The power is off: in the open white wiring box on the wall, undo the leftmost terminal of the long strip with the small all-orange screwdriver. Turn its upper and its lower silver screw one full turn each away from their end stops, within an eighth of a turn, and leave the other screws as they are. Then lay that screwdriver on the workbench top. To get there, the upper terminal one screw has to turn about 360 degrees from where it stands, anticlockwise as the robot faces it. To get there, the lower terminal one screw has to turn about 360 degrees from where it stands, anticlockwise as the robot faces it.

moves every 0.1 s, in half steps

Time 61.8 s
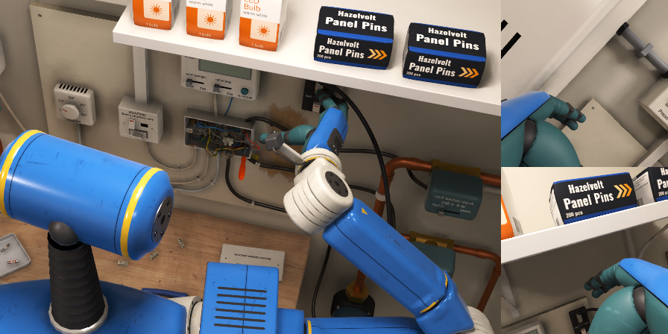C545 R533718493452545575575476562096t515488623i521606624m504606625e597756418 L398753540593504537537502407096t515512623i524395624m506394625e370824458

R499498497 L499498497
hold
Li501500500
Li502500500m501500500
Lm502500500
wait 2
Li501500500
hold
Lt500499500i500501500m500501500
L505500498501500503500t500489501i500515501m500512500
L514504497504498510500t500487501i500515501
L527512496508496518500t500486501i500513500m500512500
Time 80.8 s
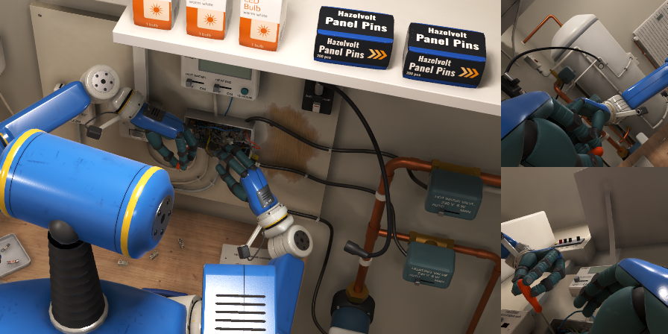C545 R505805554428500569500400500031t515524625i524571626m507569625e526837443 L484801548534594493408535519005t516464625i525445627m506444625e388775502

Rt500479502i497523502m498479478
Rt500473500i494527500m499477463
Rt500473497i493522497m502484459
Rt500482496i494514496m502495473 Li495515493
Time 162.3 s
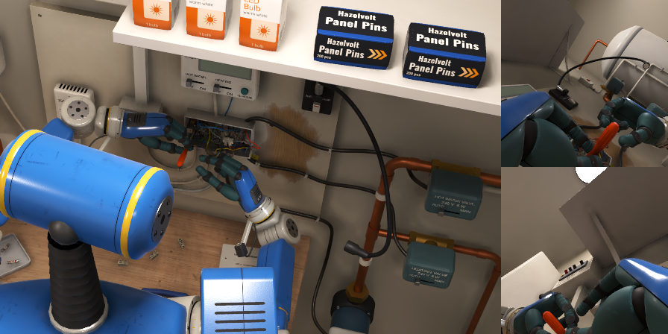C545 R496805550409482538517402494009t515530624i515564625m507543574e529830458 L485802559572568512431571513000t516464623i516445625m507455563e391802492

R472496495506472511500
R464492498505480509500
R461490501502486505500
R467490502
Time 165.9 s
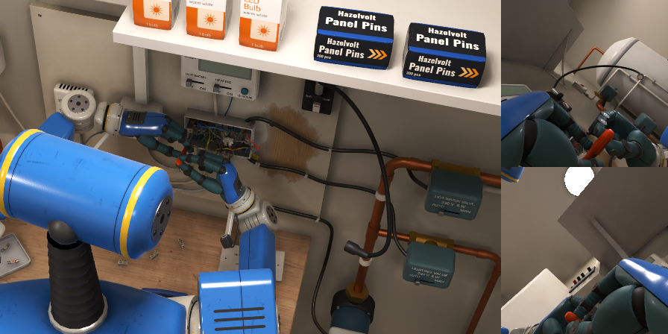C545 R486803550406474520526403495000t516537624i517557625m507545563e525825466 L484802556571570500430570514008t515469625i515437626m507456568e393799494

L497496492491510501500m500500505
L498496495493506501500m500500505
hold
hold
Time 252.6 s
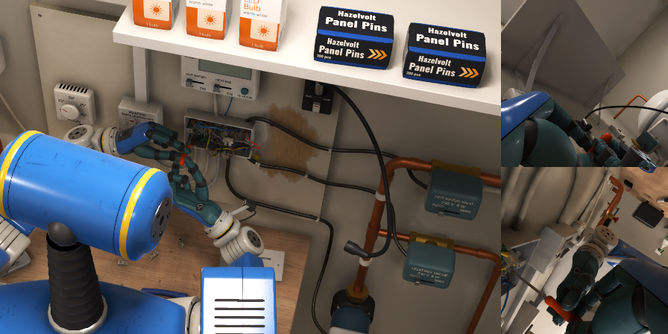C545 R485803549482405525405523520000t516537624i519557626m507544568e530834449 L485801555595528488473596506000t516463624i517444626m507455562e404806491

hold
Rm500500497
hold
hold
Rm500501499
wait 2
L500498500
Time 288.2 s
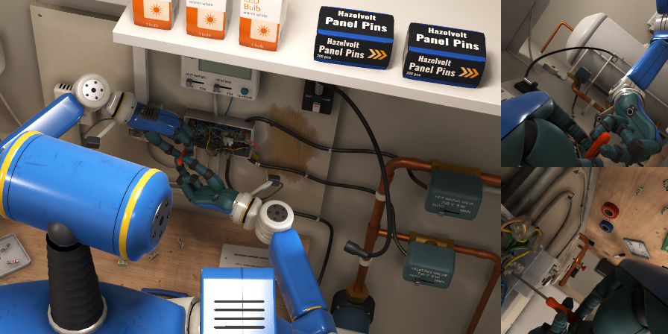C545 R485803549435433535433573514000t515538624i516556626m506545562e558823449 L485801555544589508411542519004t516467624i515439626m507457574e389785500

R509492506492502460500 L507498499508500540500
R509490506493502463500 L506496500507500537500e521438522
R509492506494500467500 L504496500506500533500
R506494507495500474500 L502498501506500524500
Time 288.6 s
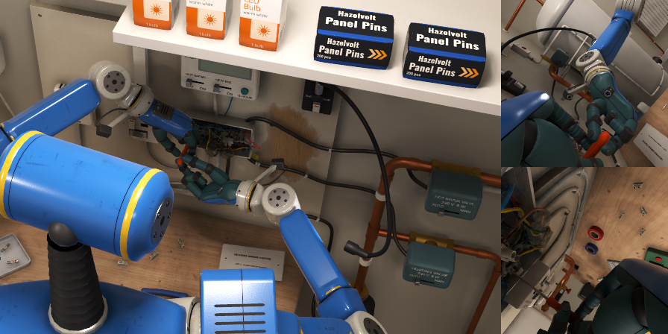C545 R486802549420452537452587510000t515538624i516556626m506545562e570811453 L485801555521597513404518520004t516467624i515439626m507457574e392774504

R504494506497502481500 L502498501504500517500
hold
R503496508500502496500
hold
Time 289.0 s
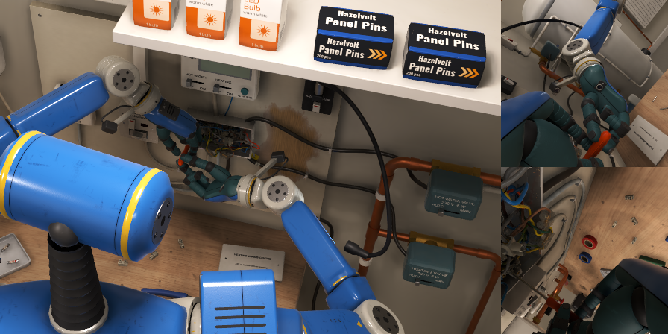C545 R486802549417460538460591508000t515538624i516556626m506545562e573806454 L485801555514598515403510520004t516467624i515439626m507457574e394771504

L500500500500500500500
R501498507
hold
hold
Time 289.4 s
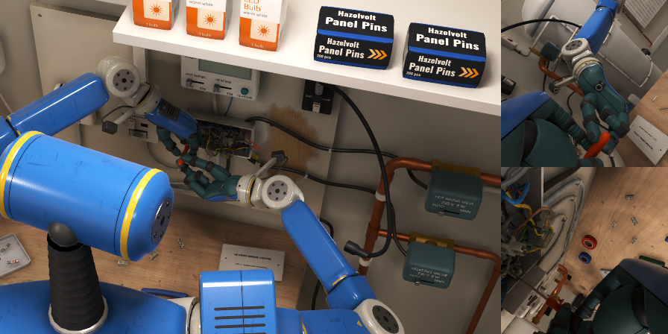C545 R486802549417460538460591508000t515538624i516556626m506545562e573806454 L485801555513598515403510520004t516467624i515439626m507457574e394771504

Lt500496501i501506500
hold
Lt500496500i501506500
Li500503499
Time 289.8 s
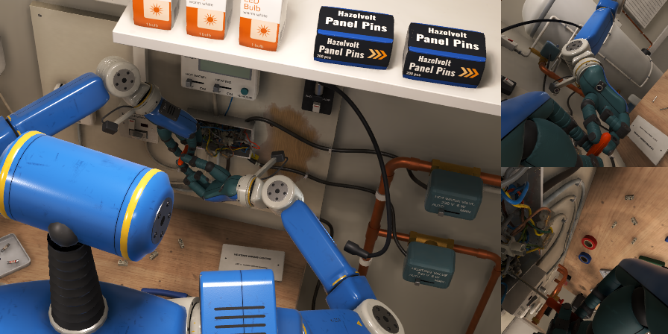C545 R486802549417460538460591508000t515538624i516556626m506545562e573806454 L485801554514598515403510520000t516465625i516442627m507457574e394771504

Lt501486495i503516494m500500499
Lt502473488i505528486m500500497
Lt504465482i507536479
Lm500500497
L500498500m500500497
Lm500500497
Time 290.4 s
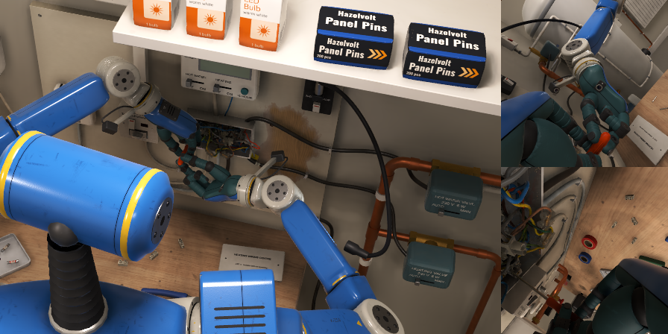C545 R486802549417460538460591508000t515538624i516556626m506545562e573806454 L485801555513598515403510520000t515462624i516444626m507456569e394771504

Lm500500497
hold
Lm500500497
hold
Lm500500497
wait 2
R502498505t503518493i504480492 L499498502m500499499
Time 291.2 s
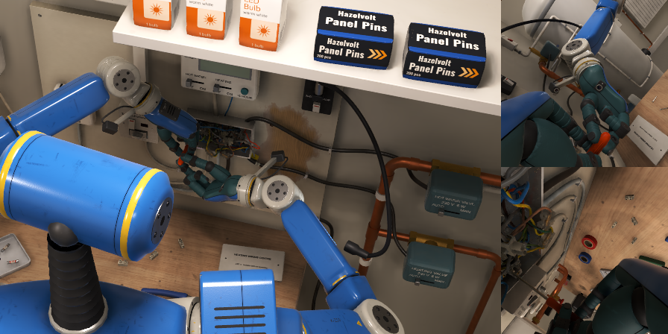C545 R486802549417460538460591508000t515538624i516556626m506545562e573806454 L485801555514598515403510520000t516462624i516444626m507456564e394771504

Rt500501500i500499500 L500498504
R501498503t500498500i500502500 L500498506
R500498500t500496500i500504500 L500498506
R498498499501500507500t501496499 L498500506499500493500
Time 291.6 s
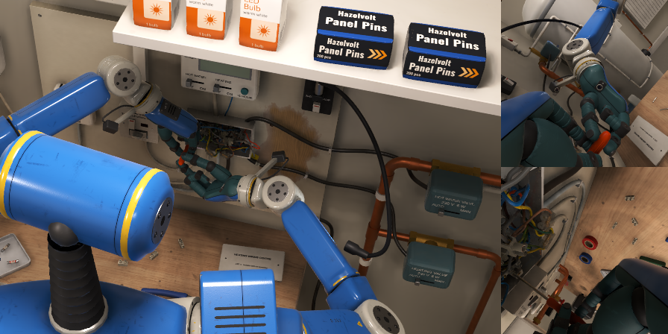C545 R486802549417459538460591509003t514534624i516560626m507545562e573806454 L486801555514598515403511521000t516462624i517444626m507455563e395770505

R496500500502500516500 L495500507498500484500
R496504500505500526500t500499500i499502499m500500502 L493500508496500473500
R493506501508500533500m500497504 L491498507495500465500
R493506501508500540500i500500499m500497506 L489502506492500460500
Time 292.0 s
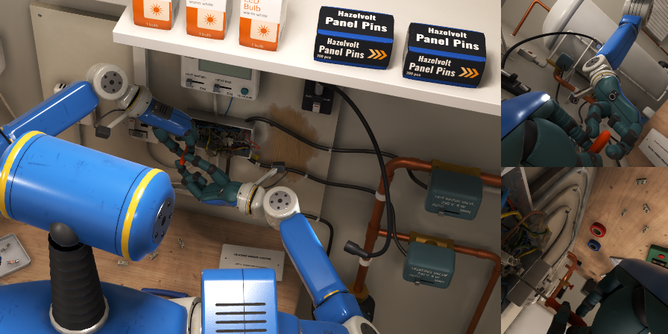C545 R486802549426443536444582512005t515532624i515562625m507544565e567814451 L486801555531594511406529520000t517462624i517444626m507455563e392777503

R493504501508500540500m500500505 L489502506493498458500
R493504501508500540500m500500504 L491502507493498458500
R493506501508500540500 L491502507492498460500
R493504501508500540500m500500502 L493504508492500460500
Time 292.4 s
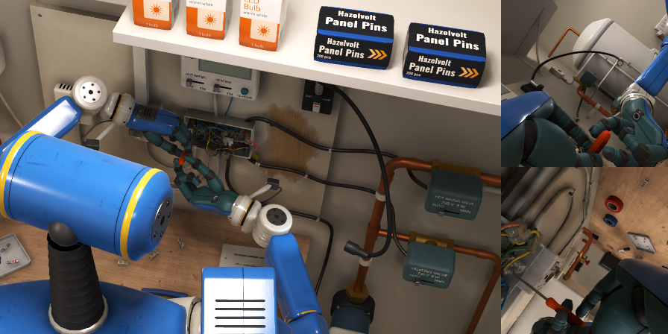C545 R486803549444424533424563516005t515532624i516561625m507543570e553826448 L485801555555583506417554518000t517462624i517444626m507455563e389789498

R495504502508500540500m500500502 L493504506492500460500
R493502501510500541500m500500502 L493504506493500458500e512550477
R493504501508500540500m500500502 L493504506491498458500
R493502501508502540500m500500502 L493504506491498458500
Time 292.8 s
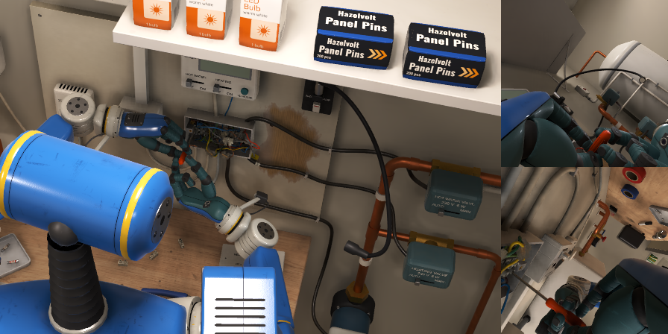C545 R485803549467410528410539519005t515532624i516561625m507543572e538833448 L485801555576565501435575514000t517462624i517444626m507455563e391799494

R493502501508500540500 L495506507492498460500
R493500501507500537500m499501502 L498506506493498463500
R493500501507500531500 L498506506494498467500
R497498503506500524500 L498504506495498474500
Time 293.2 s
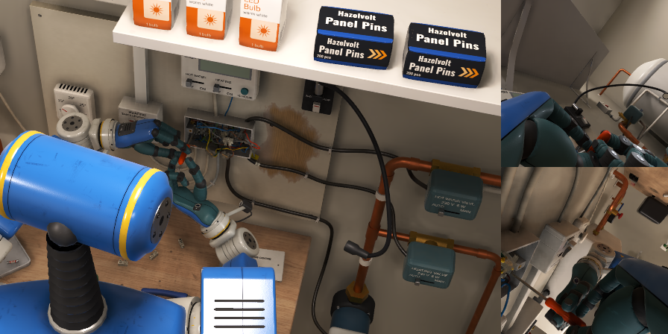C545 R485803549489403523403516521005t515532624i516561625m506544574e525835449 L484801555589546499455589510000t517462624i517444626m507455563e396807489

R497500501504500517500 L500502506496500483500
R499500502501500509500 L500502504499500491500
hold
R502498501
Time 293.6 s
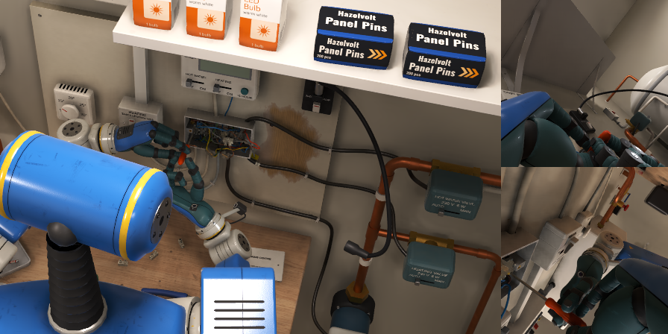C545 R485803549494403522403510521005t515532624i516561625m506544575e521834451 L484801555591541498460591509000t517462624i517444626m507455563e398809488

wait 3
Rt500504500i500496500
R502498501
Rt500504500i500496500
Rt501500500i500501500
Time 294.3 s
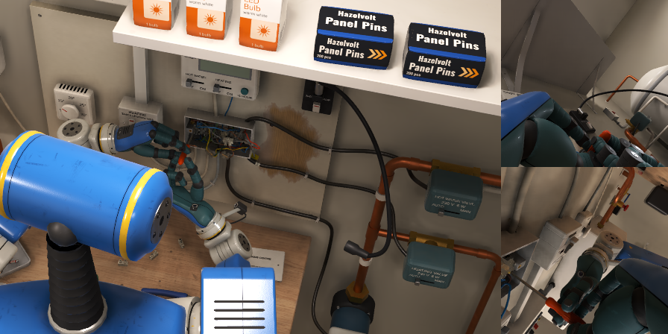C545 R485803549494403522403511521001t515535624i516559626m506544575e522834451 L484801555591541498460591509000t517462624i517444626m507455563e398809488

Rt501511496i502488495m500500498
Rt503524490i505475489m500500497 Lt502468483
Rt504533483i506468482
Rt504531484m500500497
Rt504531484m500500497
Ri506469483m500500497
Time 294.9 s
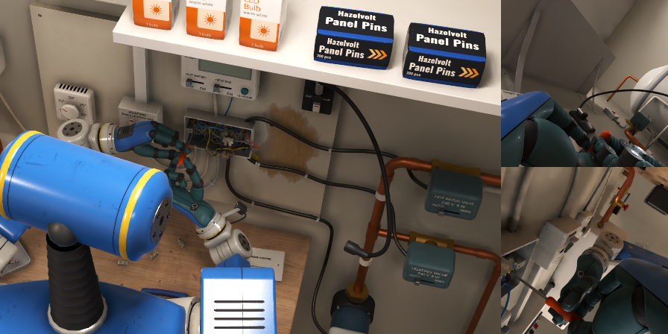C545 R485803549494403522403511520000t515538623i517557625m506544570e522834451 L484801555591541498460591509000t517462624i517444626m507455563e398809488

Rt504530485m500500497
hold
Rm500500497
hold
Rm500500497
hold
Rm500500497
hold
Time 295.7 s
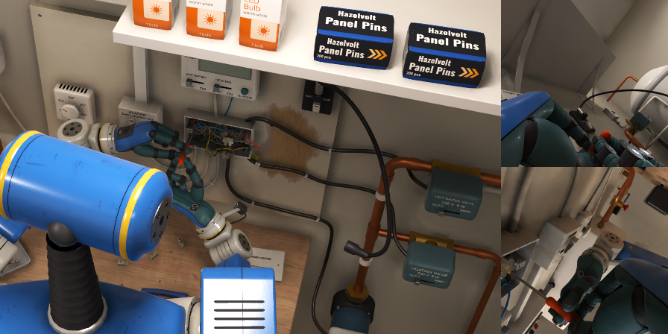C545 R485803549494403522403511521000t515538623i516557625m506545564e522834451 L484801555591541498460591509000t517462624i517444626m507455563e398809488

hold
R501500503 Lt500483494i503520492
R502500505 L499498502t500499500i500501500
L500498500t500502500i500498500
R503498508 L501498498t500503500i499496500
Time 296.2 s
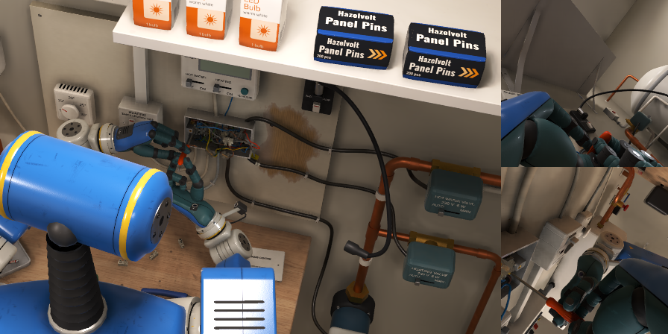C545 R485803550494403522403511520000t515538623i516557625m506545563e522834451 L484801555591541498460591509001t517465625i517442626m507455563e398809488

R504498506498500495500 L503498499500500506500t500503499
R507498505496502488500 L503496499503500514500
R509498504496502479500e545498496 L502494501505500526500i500498500m500500501
R509498504494500472500e556494495 L504494500506500533500t499500500m500500502
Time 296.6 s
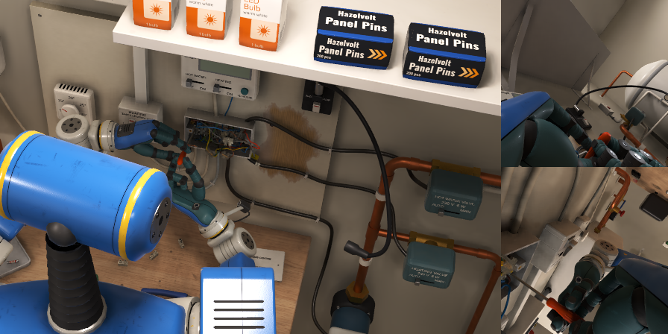C545 R485803550489403523403516520000t514538623i516557625m506545563e525834450 L484801555589546499454588510005t517467624i516439626m507455563e396807489

R511496504492500467500 L504494500507500537500t499500501i500500499m500501507
R511496504492502467500 L506494500507500537500m500501505
R511496504492502467500 L504494500507500537500m500502505e474450526
R511496504493502465500 L506494500509500536500t499500500i499500500m500501504
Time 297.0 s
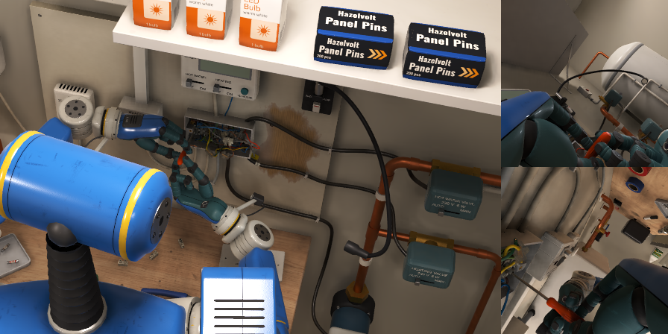C545 R485803550466410528410540519000t514538623i516557625m506545563e537833448 L484801555573568502432572514004t516467625i516439625m507457569e390799493

R509496504493502465500 L506494500509500536500
R509494504493502465500 L506494500507500537500
R509494504492500467500 L507494499507500537500m499499502
R511494504494500467500 L507496499507500537500
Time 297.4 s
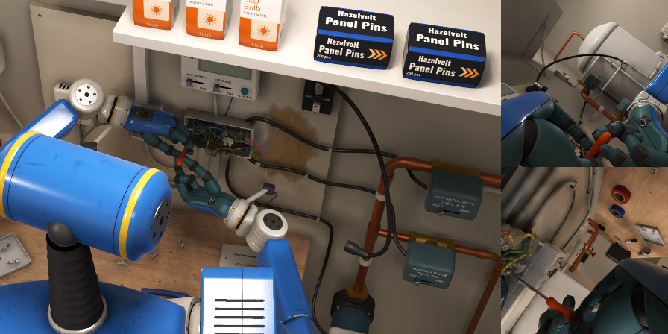C545 R485803550447422532422560516000t514538623i516557625m506545563e549828448 L485801555554584506417552518004t515467624i515439625m507457573e388789498

R509494506494502467500 L507496499507500537500
R509492506493502465500 L506496500508500538500
R509492506493502465500 L506496500508500538500
R509492506495502465500 L507496499507500535500e520442519
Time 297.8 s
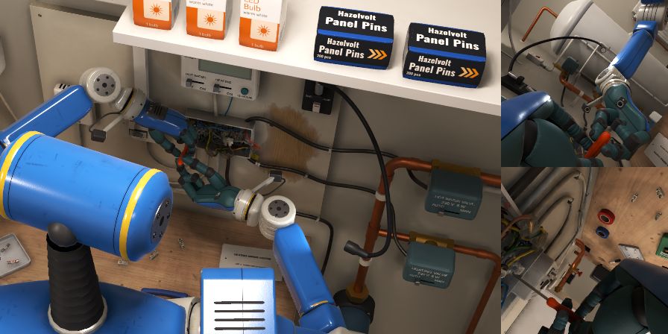C545 R486803549433435535435575514000t514538623i516557625m506545563e561820450 L485801555534593511407532520005t515467624i515439625m506457574e390778502

R507492505495502470500 L506496500506500533500
R507492505493502474500 L504498500506500528500
R504494506496502479500 L503500499504500523500
R503494508498502484500 L502498501502500516500
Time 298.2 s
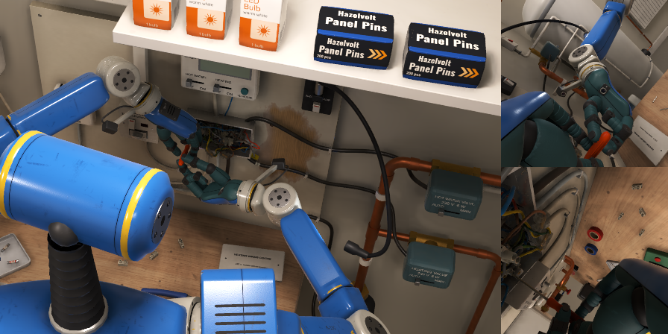C545 R486802549421452538452587510000t514538623i516557625m506545563e570810453 L485801554512598515403509521005t515467624i515439625m506457574e394770505

R501496507499502491500 L499498502
L499498502501500503500
hold
hold
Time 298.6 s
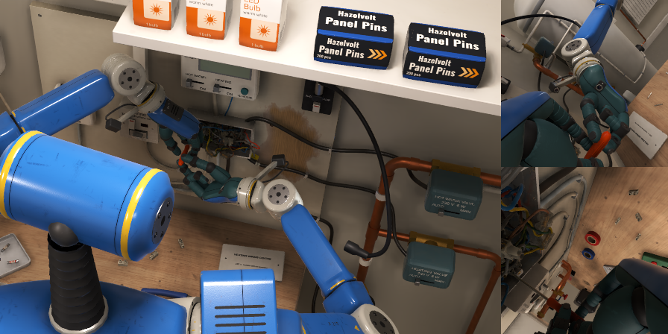C545 R486802549419455538455589510000t514538623i516557625m506545563e571808453 L485801555508598516402505521005t515467624i515439625m506457574e396768505

hold
L498500499t500495500i501505500
L499500497
Lt500495500i501505500
Lt500499499i500502499
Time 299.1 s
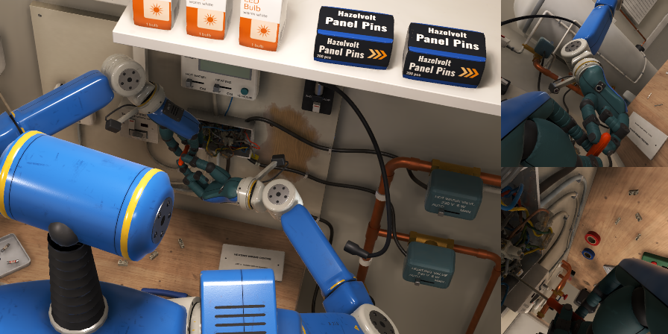C545 R486802549419455538455589510000t514538623i516557625m506545563e572808453 L485801554508598516402505521000t515465625i516442626m506457574e395768505

Lt502486495i502514495m500500499
Lt504473488i505526487m500500497
Lt505466482i507533481
Lt505467483m500500497
Lm500500497
Lm500500497
Lm500500497
hold
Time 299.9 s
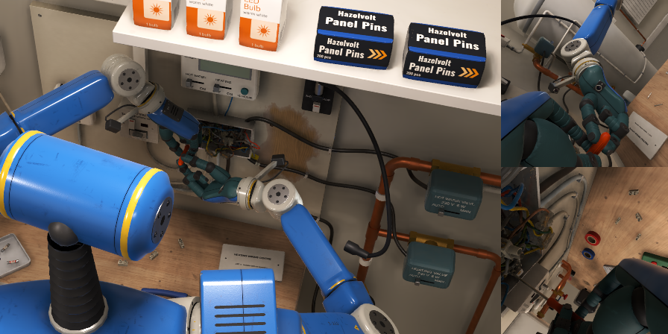C545 R486802549419455538455589510000t514538623i516557625m506545563e572808453 L485801554508598516402505521000t515462624i516444625m506456569e395768505

Lm500500497
R502498505t503516494i503483493
Rt500501500i500499500 L499498502m500500497
R501498503t500498500i500502500
R500496500500500500500 L500498504m500499498
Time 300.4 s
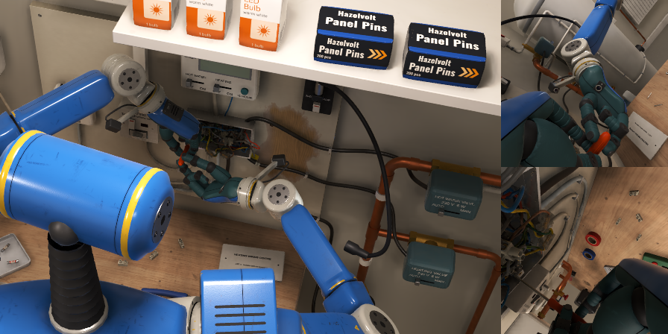C545 R486802550419455538455589510001t514536624i516559625m506545563e572808453 L485801554508598516402505521000t516462624i516444625m506456564e395768505

R498498499501500503500
R496498499503500510500
R494502500504500521500
R494504500506500533500
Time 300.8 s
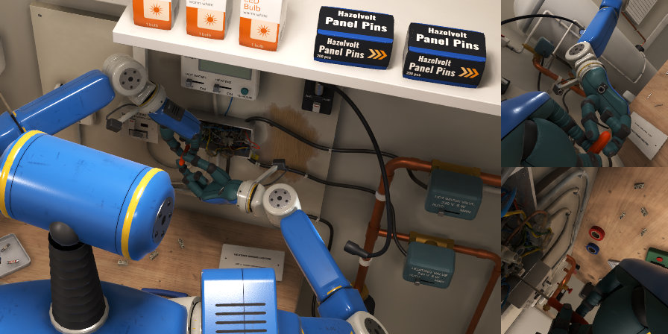C545 R486802550424447537447584512002t514536623i516560625m506545563e569812452 L486801555508598516402505521000t516462624i516444625m506455564e396768505

R494506500507500537500
R494506500508500540500
R491504501508500540500
R491504501510500541500
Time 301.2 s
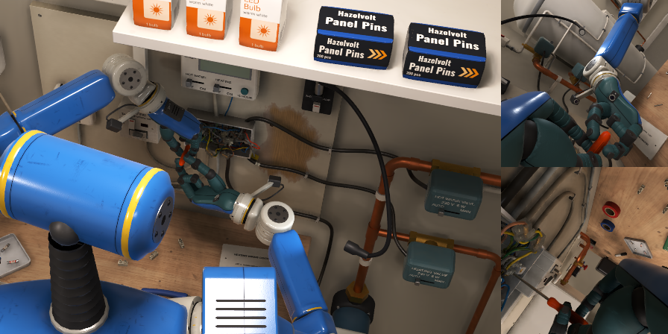C545 R486803550438429534429569515002t514535623i516560625m506545563e556824448 L486801555508598516402505521000t516462624i516444625m506455564e396768505

R491504501508500540500
R491504501508500540500
R491502501508500540500
R491502501508500540500t500501499i499499500
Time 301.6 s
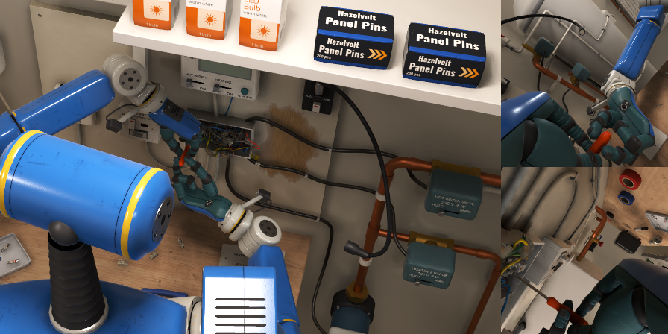C545 R485803550462412529412544519003t514535624i516560625m506545563e541832447 L486801555508598516402505521000t516462624i516444625m506455564e396768505

R491502501508500540500 Lt503468484m500500499
R491502501508500540500
R491502501508500538500t501502499
R491500501508500533500t501503499
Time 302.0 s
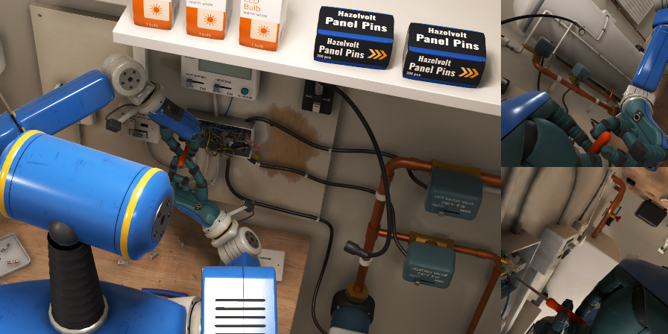C545 R485804550487404524404518520002t515535623i516559625m506544563e527834449 L485801555508598516402505521000t516462624i516444625m506455563e396768505

R493498501507500526500t501503499
R496498500504500521500t501498501m500499511
R497498501501500513500t501501501i501496499
Rt501505499i501492497m500500505
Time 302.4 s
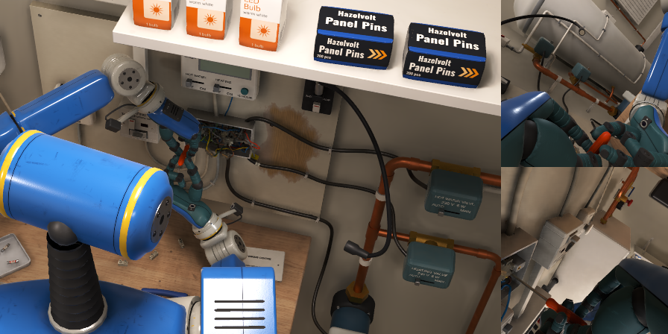C545 R484803550499402521402505521001t515534624i516558625m506543572e519834451 L485801555508598516402505521000t516462624i516444625m506455563e396768505

R500498500t501508498i502490497m500500497
Rt501505499i501495499m500500497
Rt500503499i500497499m500500497
Rt500501500i500498500m500500497
Rt500501500i500499500
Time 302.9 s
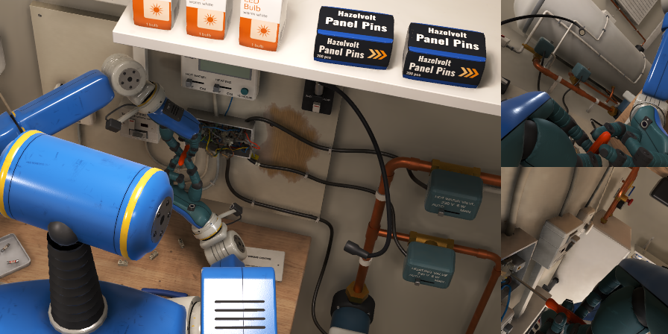C545 R484803550499402521402505521001t515535624i516557625m506544568e519834451 L485801555508598516402505521000t516462624i516444625m506455563e396768505

Rt500503499i500497499m500501500
Rt501514495i502486494m500500501
Rt503526489i505475488m500501500
Rt504531485i506470484m500500498
Rm500500497
Rt504531485i506470483m500500497
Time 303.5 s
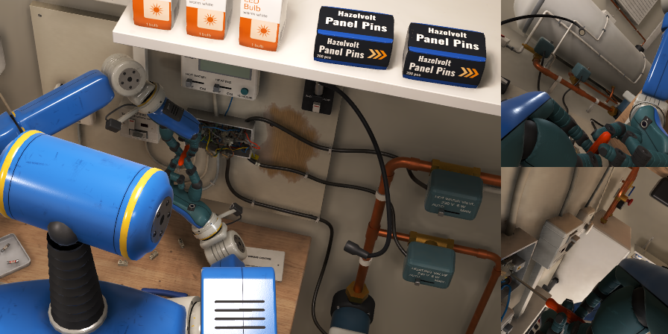C545 R484803550499402521402505521000t516537623i516556625m506544565e519834451 L485801555508598516402505521000t516462624i516444625m506455563e396768505

hold
Rm500501498
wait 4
R501498498 L500498500
L499498497
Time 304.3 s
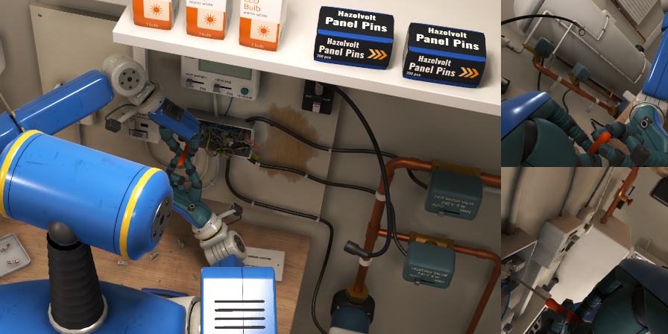C545 R484803550499402521402505521000t516537623i517556625m506545563e519834451 L485801554508598516402505521000t516462624i516444625m506455563e396768505

R500500494 L499498493
R497498490 L497498490
R498498488 L497498490
R498500488e507500499 L497498490
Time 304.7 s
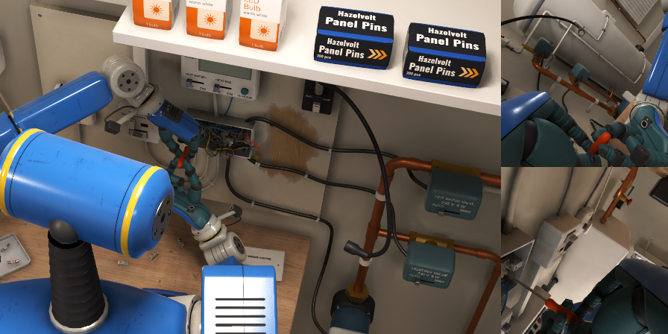C545 R484804549499402521402505521000t516537623i517556625m506545563e519835450 L485801553508598516402505521000t515462624i516444625m506455563e394769505

R499504491 L499502493
R500508496 L500508496
R501510498 L499510497
R501508498 L498508499
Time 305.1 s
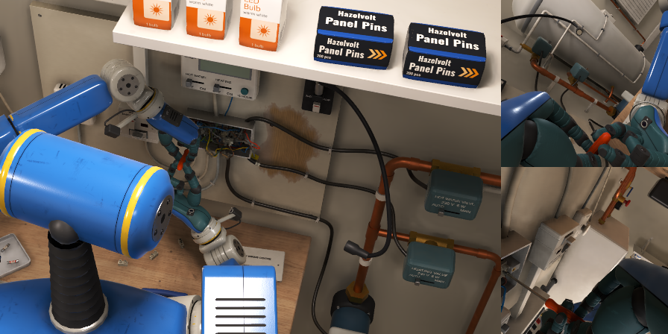C545 R484806548499402521402505521000t516537623i517556625m506545563e520835450 L485803553508598516402505521000t515462624i516443625m506455563e394770505

R501504498
L499500497
hold
hold
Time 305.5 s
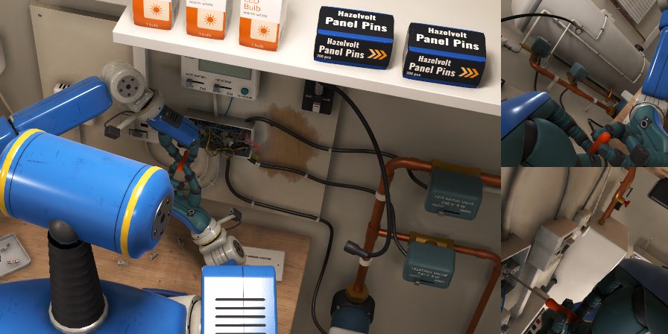C545 R484806548499402521402505521000t516537623i517556625m506545563e520834450 L485804553508598516402505521000t515462624i516443625m506455563e394770505

R499498497
hold
hold
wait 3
R500496494 L500494496
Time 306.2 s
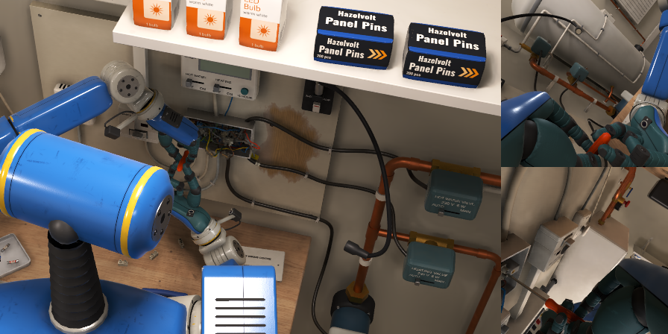C545 R484806548499402521402505521000t516537623i517556625m506545563e520834450 L485804553508598516402505521000t515462624i516444625m506455563e394770504

R499496493 L499494493
hold
hold
hold
Rt504527488i505472485
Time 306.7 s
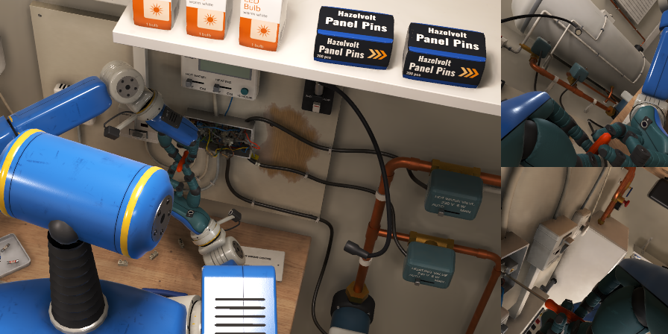C545 R484806548499402521402505521000t516537623i517556625m506545563e520835450 L485803553508598516402505521000t515462624i516444625m506455563e393770504

Rt502513496i502487495
Rt500499500i500501500
Rt500498500i500503500
Rt500497500i500503500
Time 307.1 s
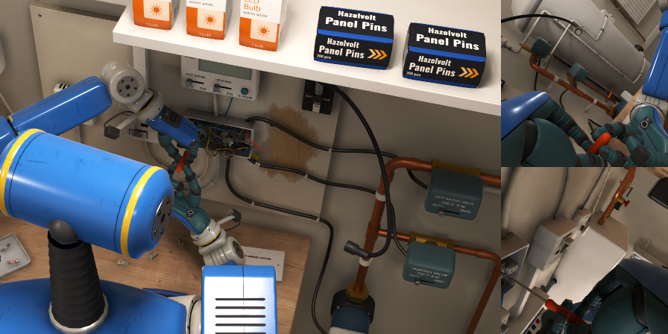C545 R484806548499402521402505521002t516535624i517558625m506545563e520835450 L485803553508598516402505521000t515462624i516444625m506455563e393770504

hold
hold
Rt500499500i499501500m500500502
Rt500498500i499502500m500498504
Ri499502500m500499508
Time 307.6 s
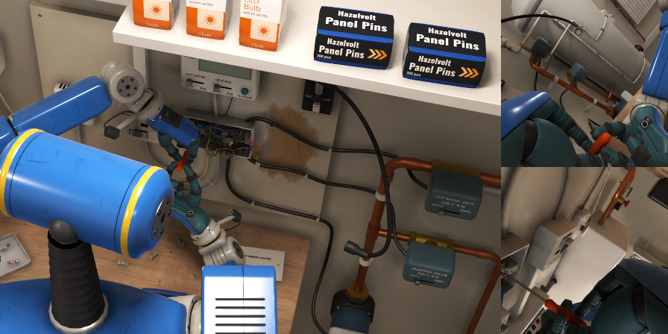C545 R484806548499402521402505521005t515533623i516561625m506544565e520835450 L485803553508598516402505521000t515462624i516444625m506455563e393770504

Rt500498501m500500505
Ri500501500m500500503
Rm500500502
Rm500500502
Rm500500502
Rm500500502 L501500498
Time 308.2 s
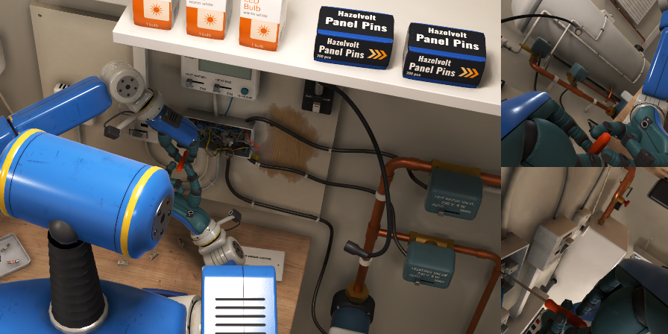C545 R484806548499402521402505521007t515531624i516562625m507544571e520835450 L485803553508598516402505521000t515462624i516444625m506455563e393770504

R501498498m500500502 L500500500
R500500500m500500502 L498502499
L498500499
hold
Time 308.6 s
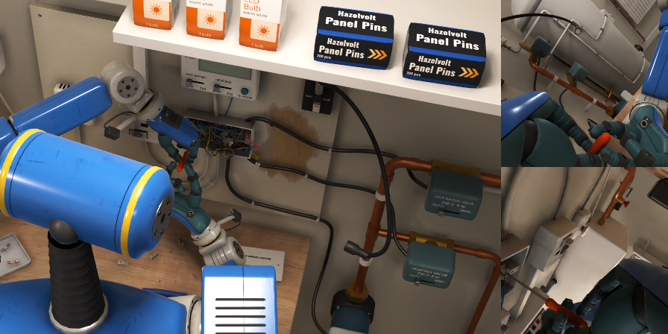C545 R484807548499402521402505521007t515531624i516562625m507544574e520835450 L485804553508598516402505521000t515462624i516444625m506455563e394770504

R499498497
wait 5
L498496499
L497496501
L499496502
